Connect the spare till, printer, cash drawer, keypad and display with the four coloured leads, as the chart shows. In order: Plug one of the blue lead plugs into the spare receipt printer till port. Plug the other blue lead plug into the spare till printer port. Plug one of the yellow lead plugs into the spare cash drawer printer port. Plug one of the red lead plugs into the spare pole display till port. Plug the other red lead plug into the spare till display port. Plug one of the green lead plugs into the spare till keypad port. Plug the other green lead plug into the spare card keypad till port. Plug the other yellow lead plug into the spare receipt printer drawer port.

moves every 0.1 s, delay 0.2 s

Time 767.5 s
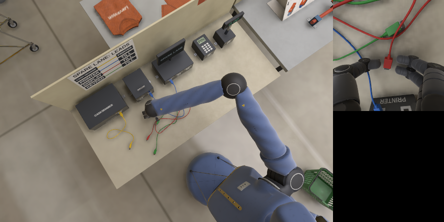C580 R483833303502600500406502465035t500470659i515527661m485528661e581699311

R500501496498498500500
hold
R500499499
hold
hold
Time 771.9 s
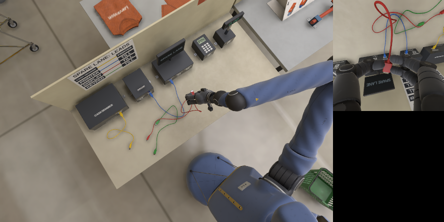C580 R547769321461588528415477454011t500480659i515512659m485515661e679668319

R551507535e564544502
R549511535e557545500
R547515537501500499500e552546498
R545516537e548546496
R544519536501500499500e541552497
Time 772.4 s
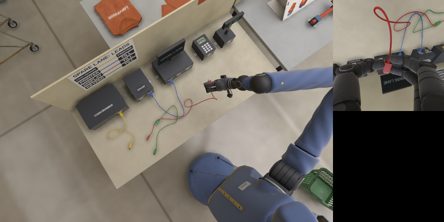C580 R575773340459587526416474452011t500480659i515512659m485515661e715690320

R542520534501500498500e537552497
R541522535501500498500
R540524536502500498500
R541525537501500498500
R541526538500500497500
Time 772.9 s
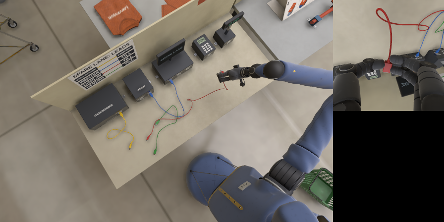C580 R599785360460588526416476451011t500480659i515512659m485515661e737716318

R540526539500500497500
R538526540500500496500e513519493
R536526542499499495500e506510497
R532524545499497494500e498500502
R529524548499495493500e488490508
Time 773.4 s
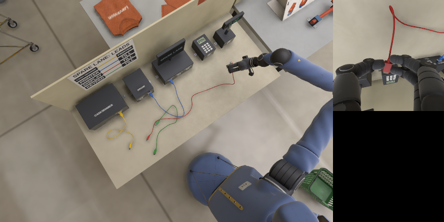C580 R621801381463590524416479450011t500480659i515512659m485515661e748733313

R525522551499493491500e476478515
R520520552498492489500e461467522
R514517553498490487500e447462527
R507515549499490488500e440466528
R501516542499493489500e439476526
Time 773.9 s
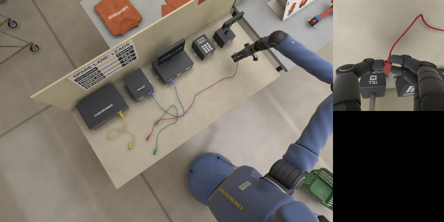C580 R636814408475596514421488440011t500480659i515512659m485515661e738725319

R498516532500496492500
R495513520501498495500e466502515
R496509511502500497500e481509510
R496505505e488512508
R497502502501500499500
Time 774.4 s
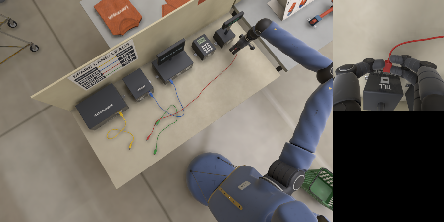C580 R637824426488599510426497433011t500480659i515512659m485515661e713715330

hold
hold
hold
hold
hold
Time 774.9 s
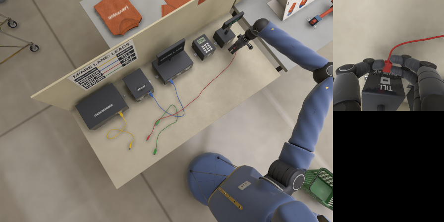C580 R636826428489599510426499432011t500480659i515512659m485515661e710718332

hold
hold
R500497499
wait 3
R499498499
R498498500e495506503
R496498501e493508504
R496499502e493508504
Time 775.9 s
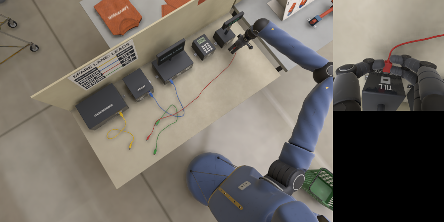C580 R636825428489599511426499433011t500480659i515512659m485515661e710718332

R496498502501501500500e494508504
R496498502e494509504
R496498502e492507504
R496498502501500500500e493508504
R496498502
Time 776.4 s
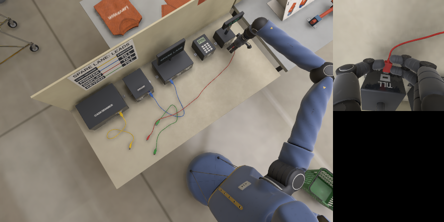C580 R634826430489599511426499433011t500480659i515512659m485515661e709721333

R498499502
R497497502
R497497501501500500500
R498497501
R498498502
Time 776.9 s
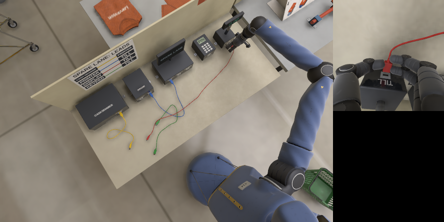C580 R632826432489599512426500433011t500480659i515512659m485515661e706722334

R498498502
R498498501
R498498501
R498498501
R498498501
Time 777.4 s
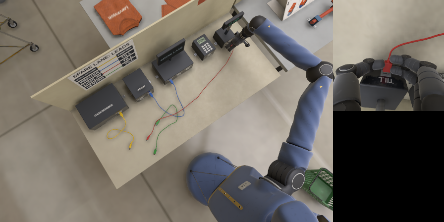C580 R631826434489599512426500433011t500480659i515512659m485515661e705722335

hold
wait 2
R498497501
R497497502
R496497503
R496497504
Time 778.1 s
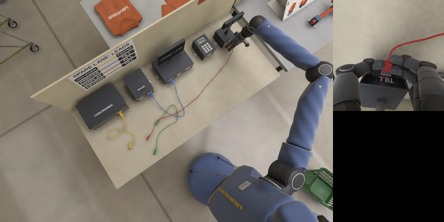C580 R631826434489599513426500433011t500480659i515512659m485515661e703722335

R496497504
R495497504
R495498504
R496497503
R495497504
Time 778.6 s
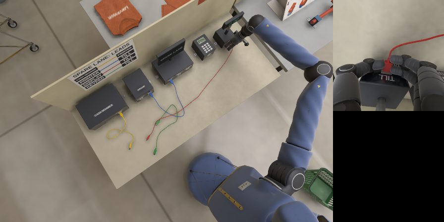C580 R630826435489599512426500433011t500480658i515512659m485515661e702722336

R495497505
R500498499
R499498498
hold
R498497499
